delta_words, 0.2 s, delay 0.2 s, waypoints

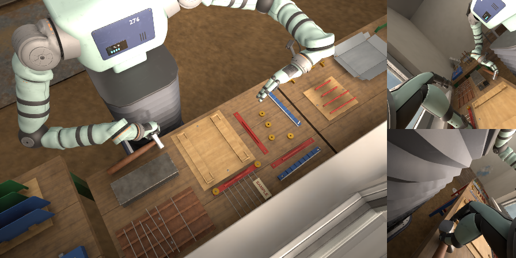R -161 953 425, 9 100 -3, 80 -6 59, 13, tips 14 21 104, 12 55 105, 5 37 53. L 239 707 465, -37 90 -23, 67 43 60, 81, tips 13 11 103, 18 -86 105, 3 -90 105. Base. Camera 1001, 0 90 43, 100 0 0

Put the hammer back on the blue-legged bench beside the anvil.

R right 5 down 20 near 5 tipnear 7 tipright 2 close 13t499517495i503484494m500500500 L near 1 tipaway 0t500500500i500496499m500500500 B500500500
